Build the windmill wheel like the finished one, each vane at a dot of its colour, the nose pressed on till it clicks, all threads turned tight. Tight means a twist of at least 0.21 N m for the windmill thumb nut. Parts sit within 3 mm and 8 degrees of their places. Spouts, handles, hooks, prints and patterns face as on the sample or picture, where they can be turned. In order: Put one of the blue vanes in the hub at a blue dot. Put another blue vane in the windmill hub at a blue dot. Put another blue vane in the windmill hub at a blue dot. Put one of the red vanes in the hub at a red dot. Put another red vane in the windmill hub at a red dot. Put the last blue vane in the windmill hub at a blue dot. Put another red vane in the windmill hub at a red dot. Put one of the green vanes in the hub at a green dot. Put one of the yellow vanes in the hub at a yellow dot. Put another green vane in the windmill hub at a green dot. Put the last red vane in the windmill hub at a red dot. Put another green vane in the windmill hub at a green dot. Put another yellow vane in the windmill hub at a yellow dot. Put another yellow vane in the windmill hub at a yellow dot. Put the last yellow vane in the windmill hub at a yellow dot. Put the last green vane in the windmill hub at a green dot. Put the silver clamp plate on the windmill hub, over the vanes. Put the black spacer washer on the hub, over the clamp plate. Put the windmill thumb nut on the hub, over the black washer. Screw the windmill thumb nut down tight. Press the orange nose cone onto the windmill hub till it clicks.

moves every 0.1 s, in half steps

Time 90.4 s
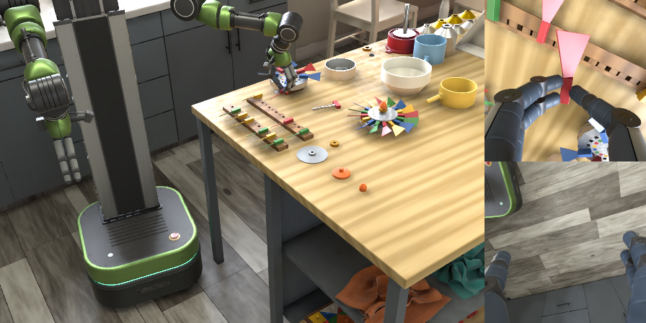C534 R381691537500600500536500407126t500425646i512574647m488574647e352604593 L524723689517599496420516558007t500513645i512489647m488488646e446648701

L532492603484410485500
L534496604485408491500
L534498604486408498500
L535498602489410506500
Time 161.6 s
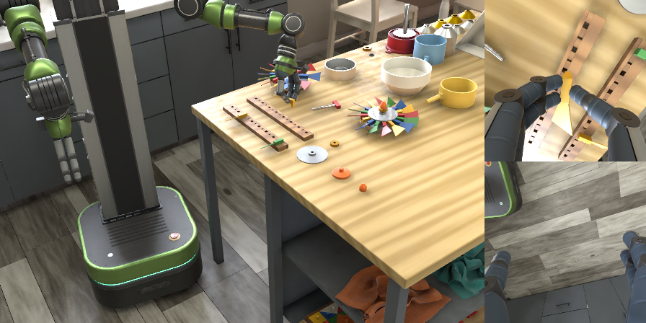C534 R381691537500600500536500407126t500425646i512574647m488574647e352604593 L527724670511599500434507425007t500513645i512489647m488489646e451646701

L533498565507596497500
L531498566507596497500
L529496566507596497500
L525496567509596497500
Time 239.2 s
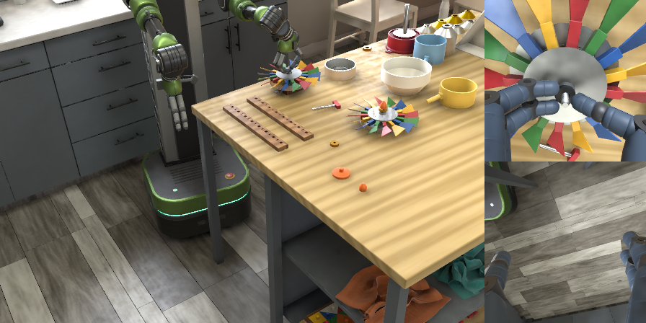C534 R434720641500600500535500406126t500425646i512574647m488574647e406633698 L530733740500600502581499558013t500516627i512485631m488486631e477680806

L500498502t500513501i500488500m500486500
Lt500511502i500489500m500487500
hold
hold
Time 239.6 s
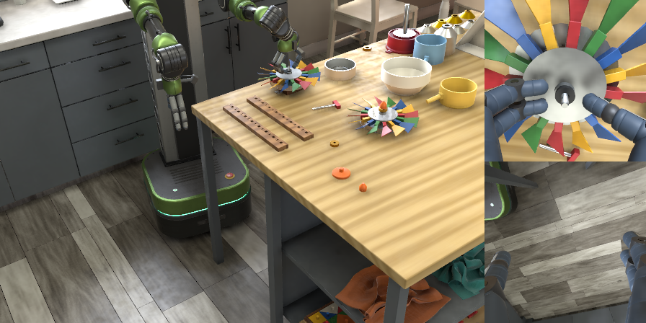C534 R434720641500600500535500406126t500425646i512574647m488574647e406633698 L530733740500600502581499558037t500527629i512473631m488473631e477680806

hold
L500496502t500501500
L500494502
L498486502500498500500
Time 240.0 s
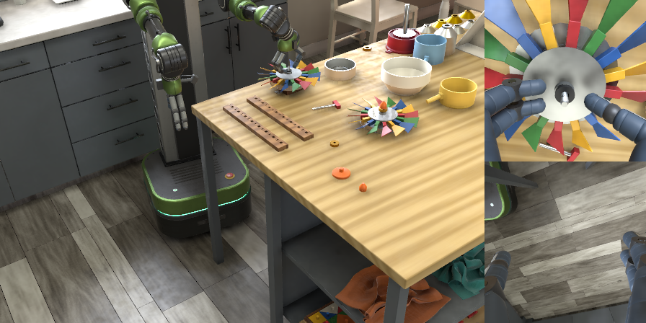C534 R434720641500600500535500406126t500425646i512574647m488574647e406633698 L530733740500600502581499558040t500529629i512472631m488472631e477680806

L498474502
L498446502498492500500
L502422500496488497500
L510412502488482490500
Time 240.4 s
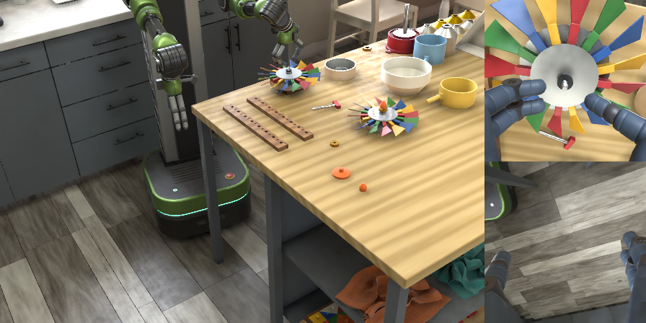C534 R434720641500600500535500406126t500425646i512574647m488574647e406633698 L530723740501600500578499562040t500529629i512472631m488472631e478680806

L518420501479478482500
L534448502466474472500
L551474501455474466500
L565492501452474463500
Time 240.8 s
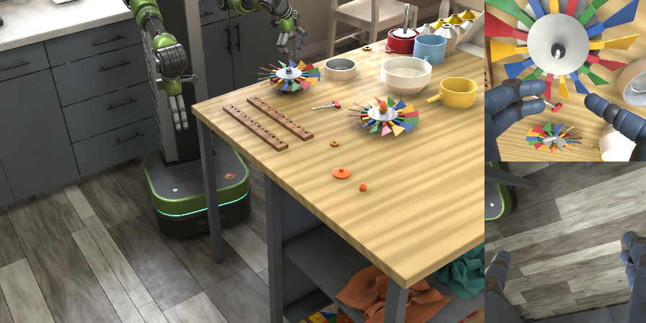C534 R433720641500600500535500406126t500425646i512574647m488574647e406633698 L538715739519596481568501573040t500529629i512472631m488472631e476681810

L571498498453476467500
L576500497461476477500
L576500493472476487500
L578500494484474499500
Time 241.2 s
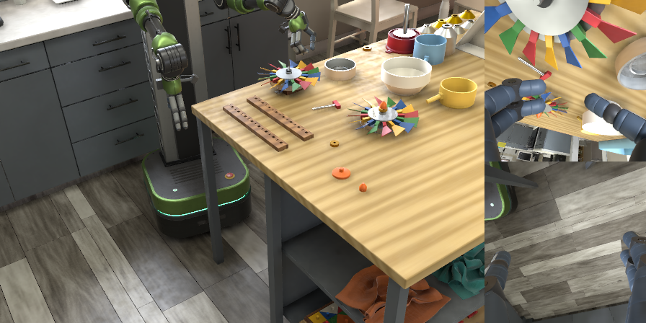C534 R433720641500600500535500406126t500425646i512574647m488574647e406633698 L551715738535587465557510581040t500529629i512472631m488472631e473680814

L579498492494474509500
L579498492505474519500
L579496492515476527500
L570496492523478530500
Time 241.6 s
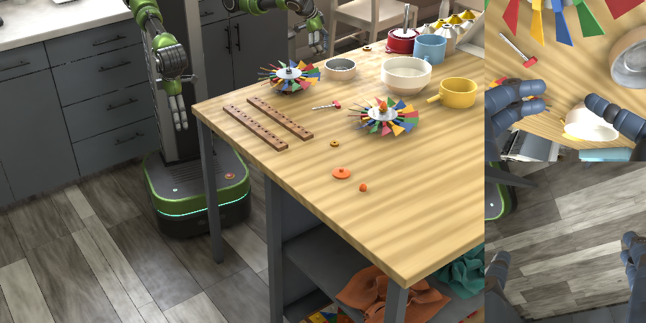C534 R434720641500600500535500406126t500425646i512574647m488574647e406633698 L565715736529592473542513590040t500529629i512472631m488472631e483680801

L558494492525482531500
L538494494522488524500
L521494498515492517500
hold
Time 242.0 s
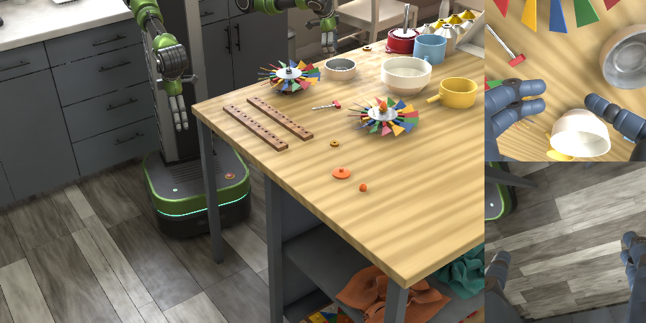C534 R434720640500600500535500406126t500425646i512574647m488574647e406633698 L572714736517598486534507594040t500529629i512472631m488472631e496676789

L500498502504498503500
hold
L498498502
hold
B500499500
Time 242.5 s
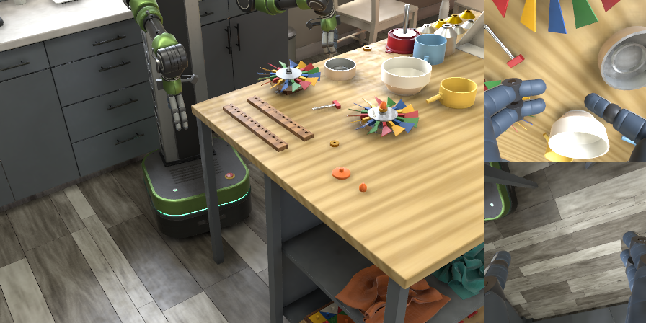C534 R434720641500600500535500406126t500425646i512574647m488574647e406633698 L572714736517598487534507594040t500529629i512472631m488472631e497675788

B500496502
B501489507
B502480513
B502471518
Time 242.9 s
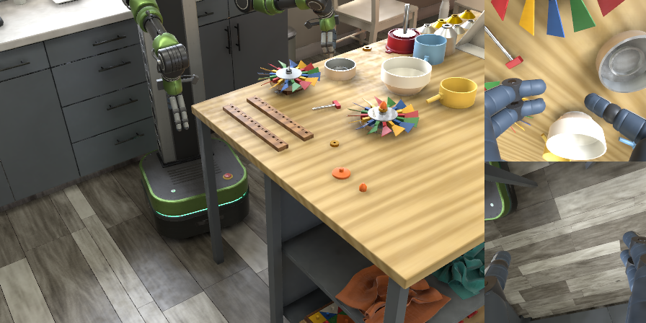C534 R434720639499600500537500407126t500425646i512574647m488574647e404633696 L570715737517598487532507595040t500529629i512472631m488472631e494675787

B503464522
B504457526
B505451531
B505445535
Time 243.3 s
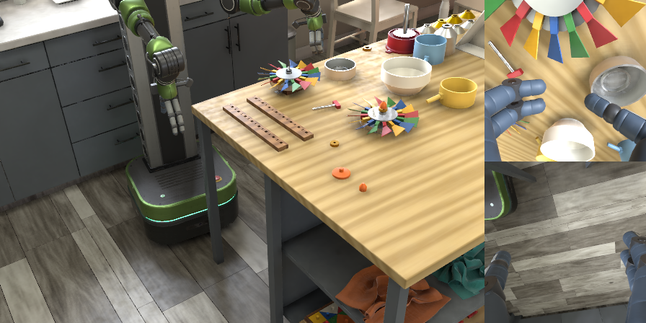C534 R430720633500600500544500410126t500425646i512574647m488574647e397633687 L558714741518598489525507597040t500529629i512472631m488472631e479675785

B506441538
B506436540
B507433542
B507430544
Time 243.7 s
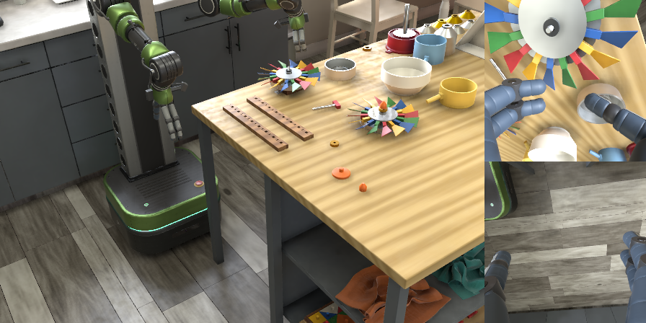C534 R427720624500600500554500416126t500425646i512574647m488574647e388633673 L542714746519598491513507599040t500529629i512472631m488472631e458675781

B508429545
B508428545
B508429545
B507430544
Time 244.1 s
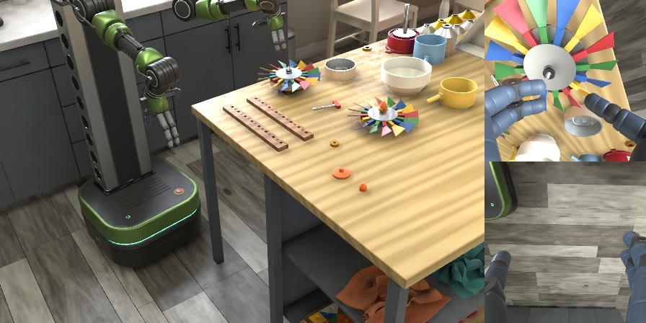C534 R424720612500600500565500424126t500425646i512574647m488574647e379633656 L522714749520598494499507600040t500529629i512472631m488472631e434675772

B507433542
B506436540
B506440538
B505445535
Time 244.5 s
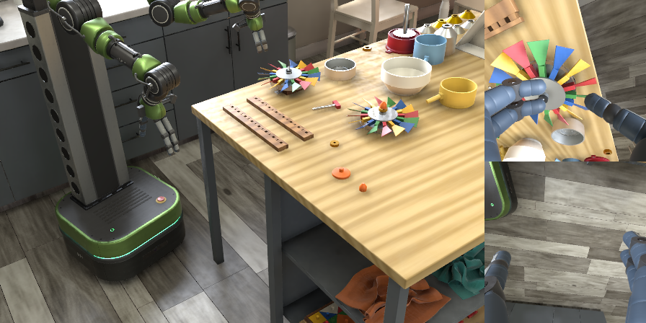C534 R424720601500600500574500432126t500425646i512574647m488574647e373633640 L503714749521598496487506599040t500529629i512472631m488472631e414675762

B505451531
B504458527
B503465522
B502472517
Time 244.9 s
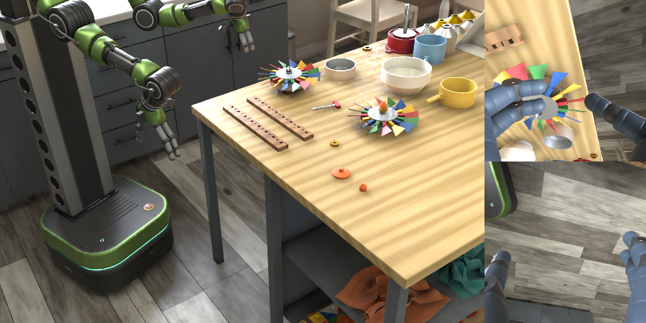C534 R424720594500600500579500439126t500425646i512574647m488574647e371633628 L491714748521598498479506598040t500529629i512472631m488472631e401675753

B501480513
B501488508
hold
B503498500
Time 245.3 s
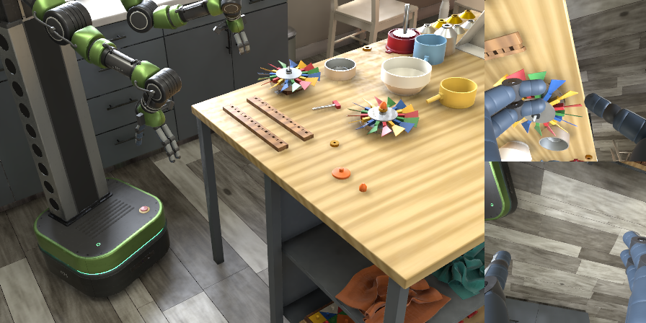C534 R424720592500600500581500441126t500425646i512574647m488574647e370633625 L487714747521598499477506597040t500529629i512472631m488472631e397675750

B508497501
B514494502
B518492502
B523489501
